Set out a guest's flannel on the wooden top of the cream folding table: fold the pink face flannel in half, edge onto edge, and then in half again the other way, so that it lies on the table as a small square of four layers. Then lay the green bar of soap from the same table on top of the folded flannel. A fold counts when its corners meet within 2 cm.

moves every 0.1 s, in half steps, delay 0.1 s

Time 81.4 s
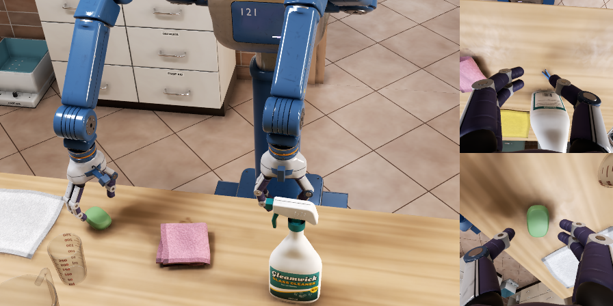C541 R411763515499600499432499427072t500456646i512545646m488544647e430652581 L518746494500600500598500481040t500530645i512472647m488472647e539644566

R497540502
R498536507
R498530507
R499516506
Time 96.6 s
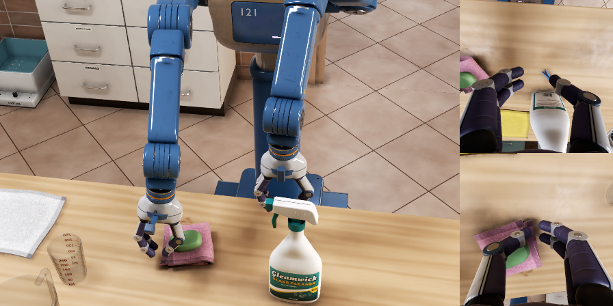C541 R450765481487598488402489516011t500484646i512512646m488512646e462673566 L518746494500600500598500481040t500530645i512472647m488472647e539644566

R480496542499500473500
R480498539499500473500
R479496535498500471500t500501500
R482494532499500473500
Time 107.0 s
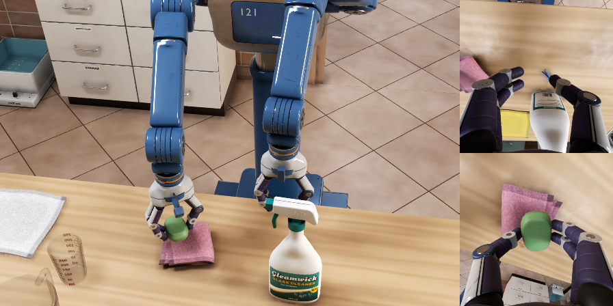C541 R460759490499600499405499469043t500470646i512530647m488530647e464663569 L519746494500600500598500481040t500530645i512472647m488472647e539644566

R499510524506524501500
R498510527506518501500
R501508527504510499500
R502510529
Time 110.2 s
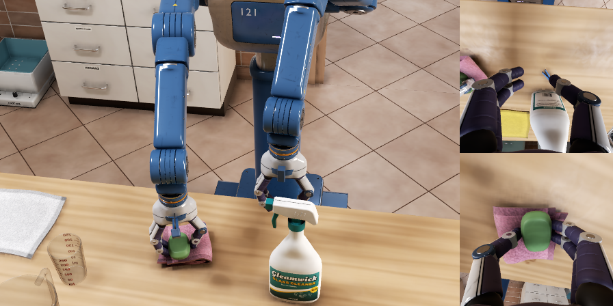C541 R460769486498600500401498484043t500470646i512530647m488530647e463677566 L519746494500600500598500481040t500530645i512472647m488472647e539644566

hold
hold
R500520548507506499500
R500520548507510499500
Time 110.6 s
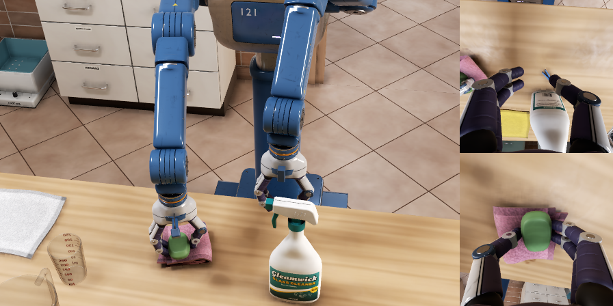C541 R460769486498600500401498484043t500470646i512530647m488530647e463677566 L519746494500600500598500481040t500530645i512472647m488472647e539644566

R499520547507510499500
R500520546510510500500
R500520546510512500500
R500518546508512501500
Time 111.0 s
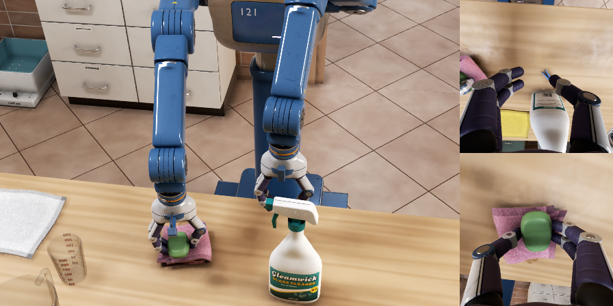C541 R460769487498600500400498492043t500470646i512530647m488530647e463676566 L519746494500600500598500481040t500530645i512472647m488472647e539644566

R500514546507512499500
R500504546507510499500
R495480545507508499500
R491458543506502501500
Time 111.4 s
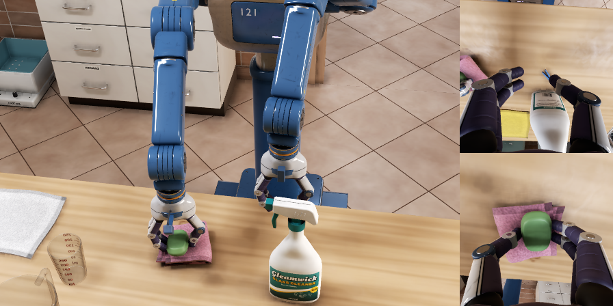C541 R460767488499600500400499500043t500470646i512530647m488530647e463674566 L519746494500600500598500481040t500530645i512472647m488472647e539644566

R484460548506490501500
R480480552506476501500
R474494548504466499500
R474502541504462499500
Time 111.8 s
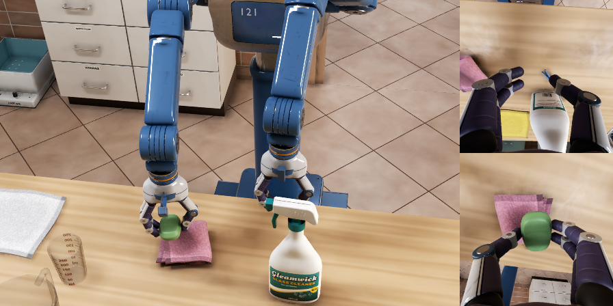C541 R456757491498600498401498490043t500470646i512530647m488530647e463662569 L519746494500600500598500481040t500530645i512472647m488472647e539644566

R473504537504460499500
R473504537503460500500
R473502537500460500500
R473502534500462500500
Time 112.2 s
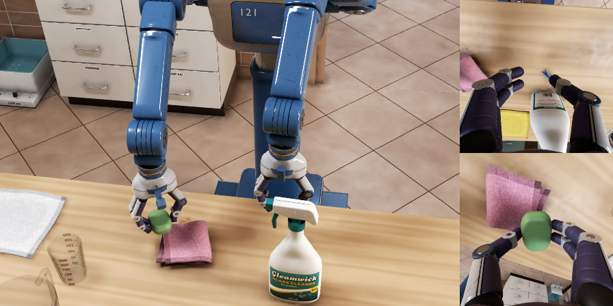C541 R450758496498600499407498463043t500470646i512530647m488530647e459657571 L518746494500600500598500481040t500530645i512472647m488472647e539644566

R474500531500462500500
R472498530501462502500
R471498528501462502500
R473498527500462500500
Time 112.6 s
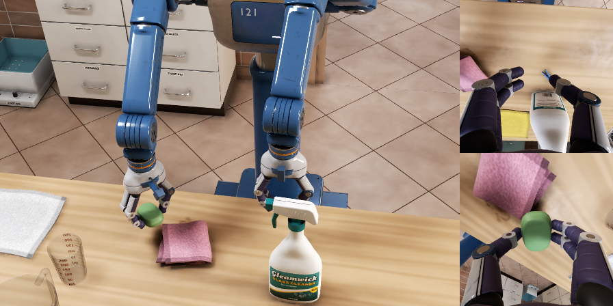C541 R444758502499600499420498440043t500470646i512530647m488530647e456653573 L518746494500600500598500481040t500530645i512472647m488472647e539644566

R473498527500460500500
R471498528500462500500
R471500528500462500500
R473500527498462501500
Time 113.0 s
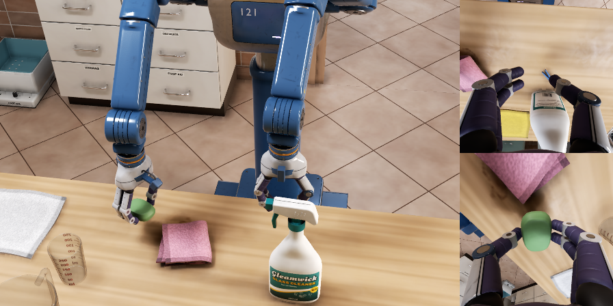C541 R438759506499600499440499420043t500470646i512530647m488530647e451650575 L519746494500600500598500481040t500530645i512472647m488472647e539644566

R477502526498466501500
R480504523501472502500
R484508518501476502500
R487514516500480500500
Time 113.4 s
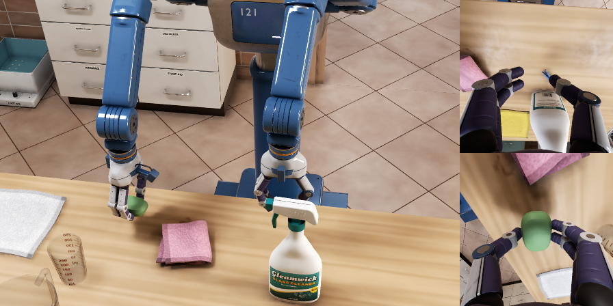C541 R433760510499600499460498408043t500470646i512530647m488530647e447648577 L518746494500600500598500481040t500530645i512472647m488472647e539644566

R488520514500482500500
R488524514500484500500
R490526513498484501500
R490526513498482501500
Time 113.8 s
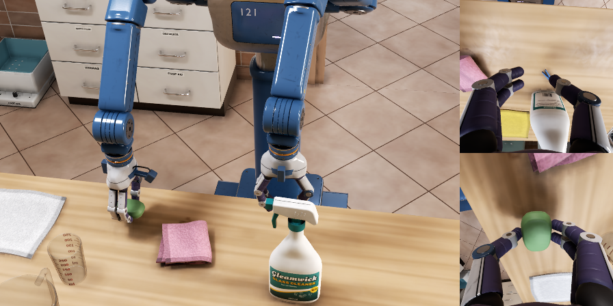C541 R430765512500600498472498404043t500470646i512530647m488530647e444650577 L518746494500600500598500481040t500530645i512472647m488472647e539644566

R490524513500482500500
R490524516500482500500
R490522513500484500500
R492520512498486501500
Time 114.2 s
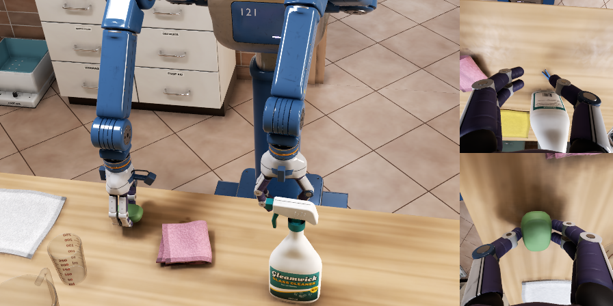C541 R428770514500600498485498401043t500470646i512530647m488530647e442652576 L519746494500600500598500481040t500530645i512472647m488472647e539644566

R495512509
hold
hold
hold
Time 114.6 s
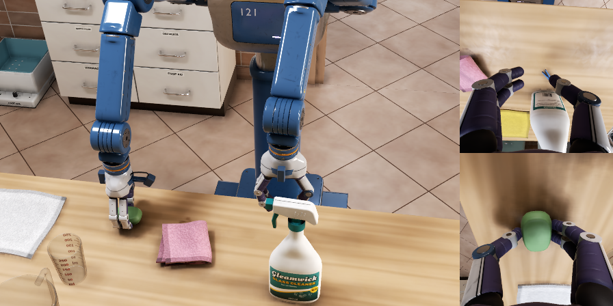C541 R427773515500600498489498401043t500470646i512530647m488530647e441654576 L519746494500600500598500481040t500530645i512472647m488472647e539644566

R501494504t500506499i500495499m500495499
Rt500501500i500499500m500499500
R500492503t500498500i500502500m500502500
R501490504500498500500t500496500i500504500m500504500
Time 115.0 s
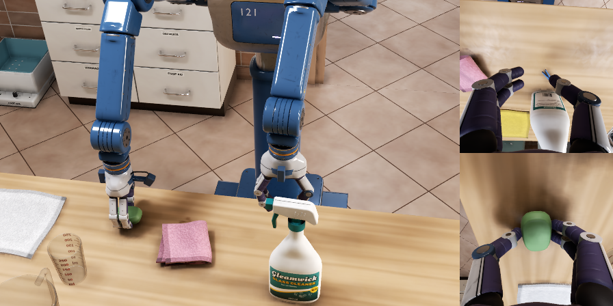C541 R427773515500600498489498401045t500469646i512531647m488531647e441654576 L518746494500600500598500481040t500530645i512472647m488472647e539644566

R499490506t500494500i500505500m500506500
R499490506m500504500
R498484504499498498500t500497500i500502500m500502500
R500474503496494498500
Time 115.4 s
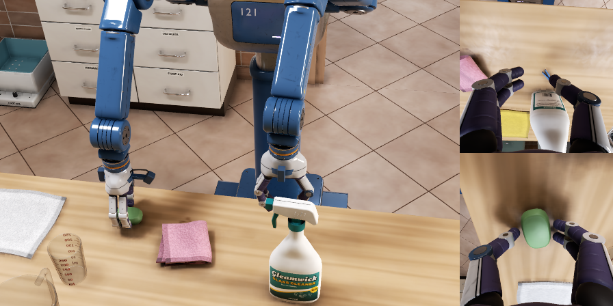C541 R427771515500600498490498401055t500464646i512535647m488535647e441653576 L519746494500600500598500481040t500530645i512472647m488472647e539644566

R501460504493488495500t500501500
R502450506489482493500
R504456505488480492500
R508470501488478492500
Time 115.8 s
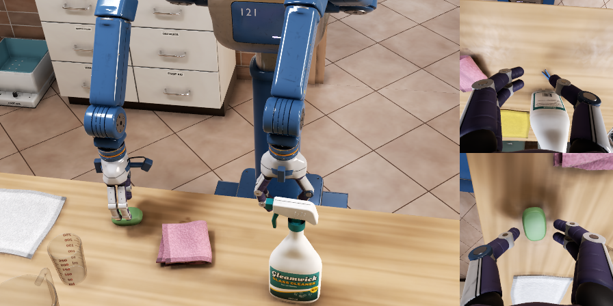C541 R428763515504600492500492400055t500464646i512535647m488535647e439647580 L519746494500600500598500481040t500530645i512472647m488472647e539644566

R513482500485474491500
R516488498483470488500
R518490496482468486500
R519490495482468486500
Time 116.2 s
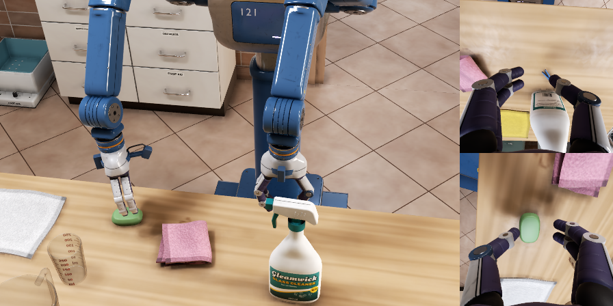C541 R431760514514598483518481403054t500464646i512535647m488535647e436643584 L519746494500600500598500481040t500530645i512472647m488472647e539644566

R520490497483468488500
R518490496483468488500
R519492495482468486500
R519492495482468486500
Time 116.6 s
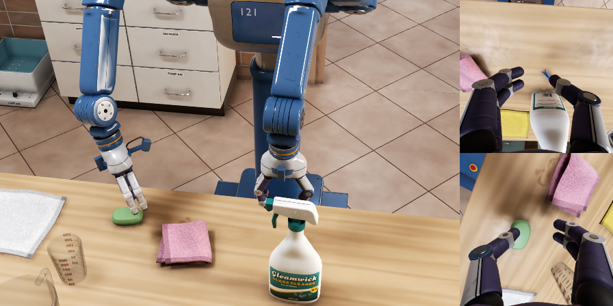C541 R435758512527593476536467413054t500464646i512535647m488535647e433643585 L519746494500600500598500481040t500530645i512472647m488472647e539644566

R518492496481468489500
R518492496480468488500
R520492497482468486500
R519492495482468486500
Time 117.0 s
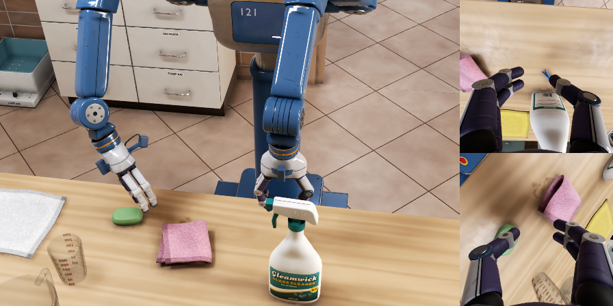C541 R440757510541587472551453428054t500464646i512535647m488535647e429645586 L519746494500600500598500481040t500530645i512472647m488472647e539644566

R519492495483468488500
R518492496483468488500
R518494496483470488500
R515500496483474488500
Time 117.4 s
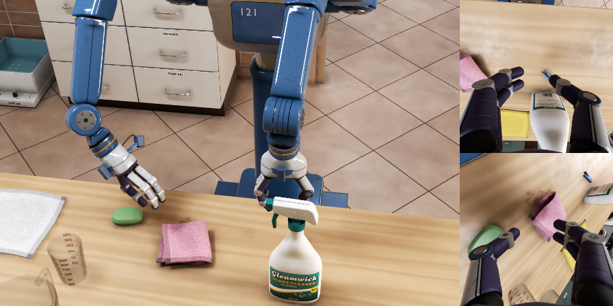C541 R444755508554580473560441447054t500464646i512535647m488535647e428649584 L519746494500600500598500481040t500530645i512472647m488472647e539644566

R513504497485478491500
R510506497489482493500
R512508498489482493500
R512512498489482493500
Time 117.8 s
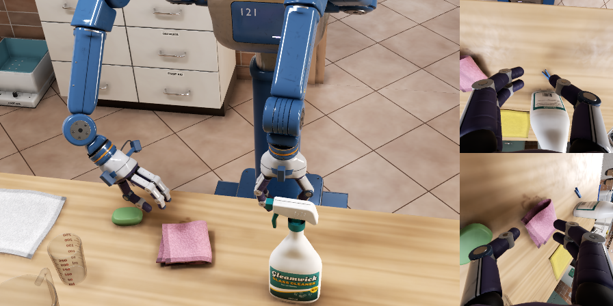C541 R447756507563574476564433462054t500464646i512535647m488535647e427654581 L518746494500600500598500481040t500530645i512472647m488472647e539644566

R509516498489484493500
R509516498489484493500
R509516498489484493500
R510516497491484495500
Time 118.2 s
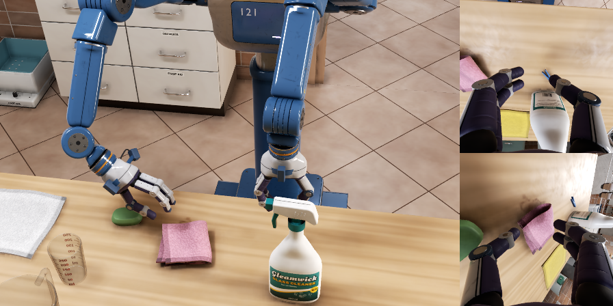C541 R449760506570568479564427476054t500464646i512535647m488535647e427661578 L518746494500600500598500481040t500530645i512472647m488472647e539644566

R509516498492486493500
R508512501493488495500
R505506503495494497500
hold
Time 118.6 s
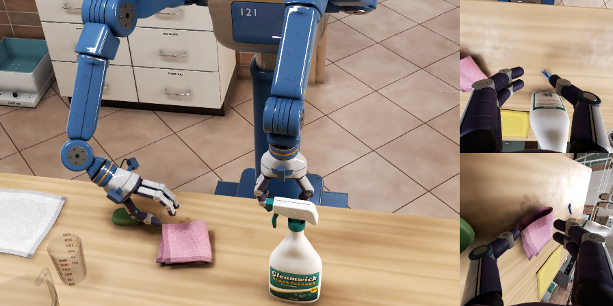C541 R451763504574565483563424486054t500464646i512535647m488535647e428668575 L518746494500600500598500481040t500530645i512472647m488472647e539644566

hold
hold
hold
hold
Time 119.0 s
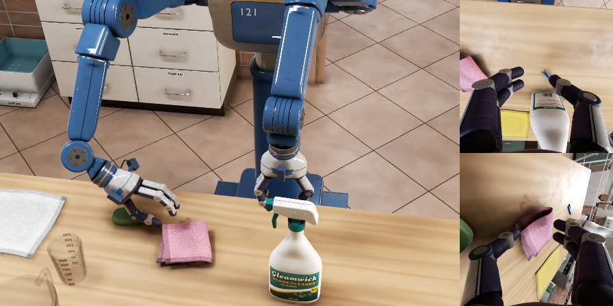C541 R451763504575564482563423486054t500464646i512535647m488535647e428669575 L519746494500600500598500481040t500530645i512472647m488472647e539644566

R498498501
hold
hold
hold
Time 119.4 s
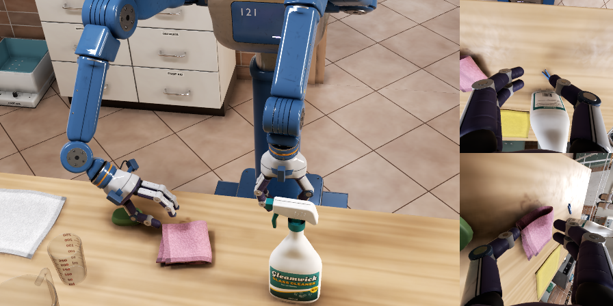C541 R451763504575564482563423486054t500464646i512535647m488535647e428669575 L518746494500600500598500481040t500530645i512472647m488472647e539644566

R499498506499498496500
R498502507498496488500
R498504507498494484500
R497506510496494482500
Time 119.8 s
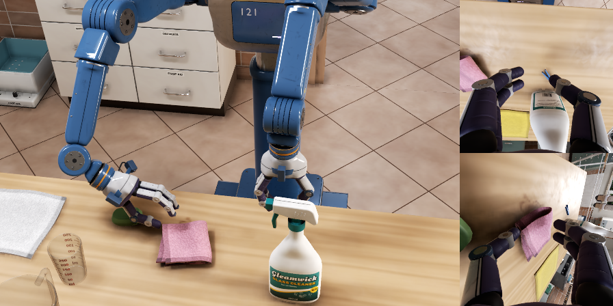C541 R451764504578560484559420488054t500464646i512535647m488535647e428672574 L519746494500600500598500481040t500530645i512472647m488472647e539644566

R502504512498494484500
R504506512499496486500
R512502511498498488500
R517502512499498493500
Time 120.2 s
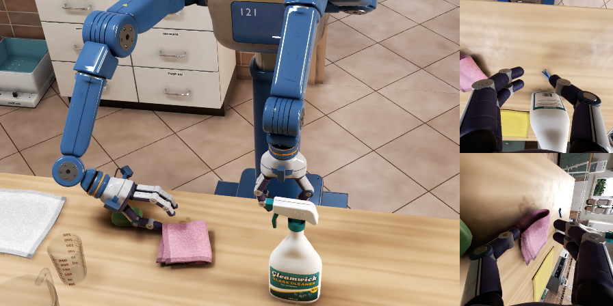C541 R451765504585551486551414492054t500464646i512535647m488535647e427680574 L518746494500600500598500481040t500530645i512472647m488472647e539644566

R523500510501500494500
R525498506
R526496507
R523496507500500500500
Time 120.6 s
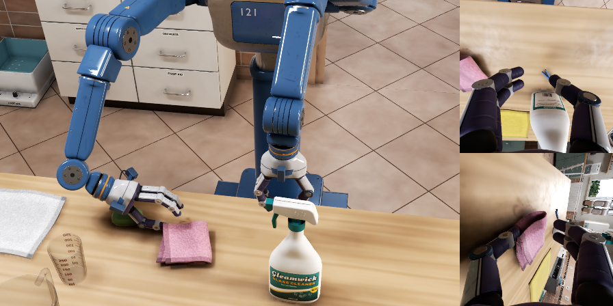C541 R455764504586549486548413493054t500464646i512535647m488535647e428681573 L518746494500600500598500481040t500530645i512472647m488472647e539644566

R515498509
R507498509
hold
hold
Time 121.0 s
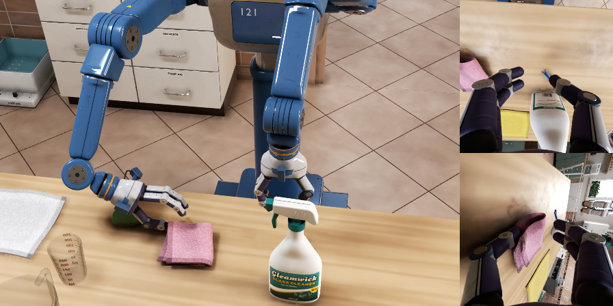C541 R457764503586549486548413493054t500464646i512535647m488535647e430680572 L519746494500600500598500481040t500530645i512472647m488472647e539644566

hold
hold
R504500512
hold
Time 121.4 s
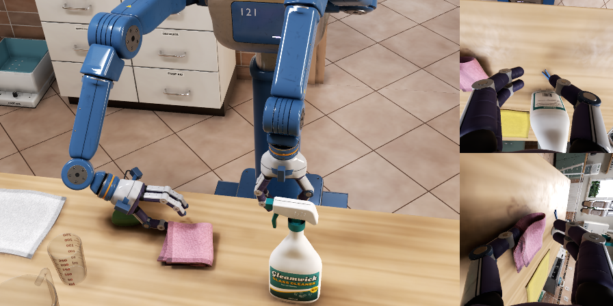C541 R457764503586549486548413493054t500464646i512535647m488535647e430680572 L519746494500600500598500481040t500530645i512472647m488472647e539644566

hold
hold
R505496509t500506500i500494500m500495500
R508492507
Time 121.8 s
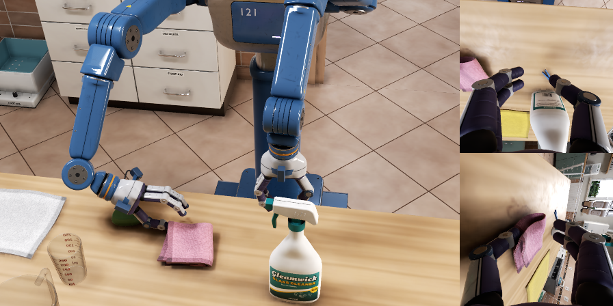C541 R457764503586549486548413493054t500464646i512535647m488535647e430680572 L518746494500600500598500481040t500530645i512472647m488472647e539644566

R510494503m500495500
R512498503t500507499i500494499m500495499
R512502506t500506499i500494499m500495499
R511502507503502498500t500506500i500494500m500495500
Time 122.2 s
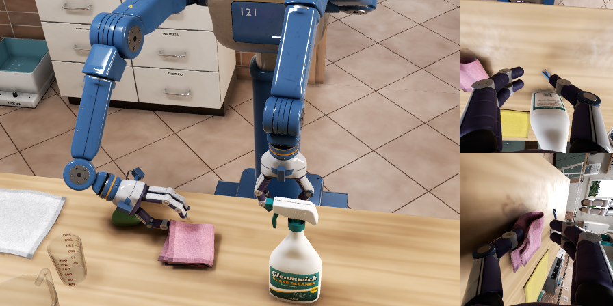C541 R459763502586549486548413493041t500471646i512528647m488530646e431680572 L519746494500600500598500481040t500530645i512472647m488472647e539644566

R507504509t500505500i500495500m500496500
R507506512t500505500i500495500m500496500
Rt500505500i500495500m500495500
Rt500505500i500495500
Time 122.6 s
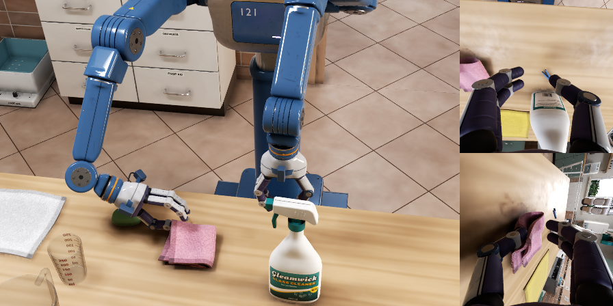C541 R460764501587548486548412493029t500478646i512522647m488525646e431681571 L518746494500600500598500481040t500530645i512472647m488472647e539644566

R503502513t500505500i500495500m500496500
Rt500505500i500495500m500496500
R504502515t500505500i500495500m500496500
Rt500505500i500495500m500496500
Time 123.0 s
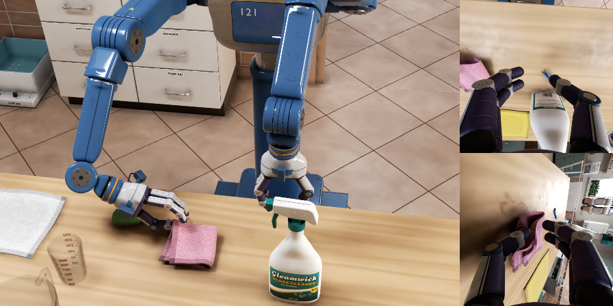C541 R460764501587548486548412493018t500484646i512517647m488520646e431682571 L519746494500600500598500481040t500530645i512472647m488472647e539644566

Rt500505500i500495500m500496500
Rt500505500i500495500m500496500
Rt500505500i500495500m500496500
Rt500505500i500495500m500496500
